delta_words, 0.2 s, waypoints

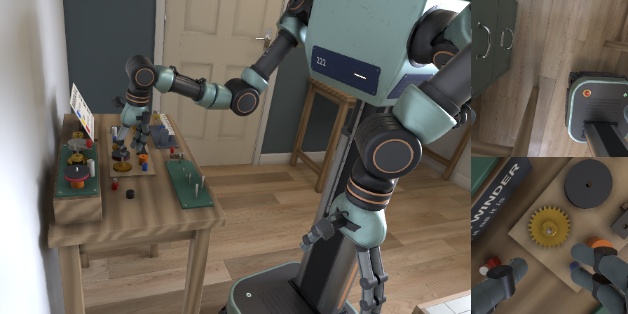R -240 474 896, -13 99 5, 42 1 91, 37, tips 0 -28 146, 12 27 147, -12 26 147. L 225 394 406, 0 100 0, -50 0 87, 126, tips 0 75 145, 12 -74 147, -12 -74 147. Base. Camera 561, 7 45 89, 99 -15 0

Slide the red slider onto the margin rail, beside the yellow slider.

R left 1 down 6 near 55 tipaway 0 open 1t500500500i500501500m500500500 L right 0 tipaway 0
